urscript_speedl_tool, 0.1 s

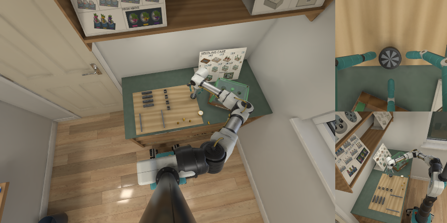R 241 1095 596, 0 100 0, 36 0 93, 69, tips 0 -41 199, 36 20 199, -35 20 199. Base. Camera 1161, 0 93 36, 100 0 0

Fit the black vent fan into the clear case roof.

speedl(in_tool([0.002, -0.010, 0.053, 0.00, 0.00, 0.00]), a=5)
rq_move(153)
set_thumb([0.000, 0.000, 0.000])
set_index([0.000, 0.000, 0.000])
set_middle([0.000, 0.000, 0.000])
set_base([0.000, 0.000, 0.00])
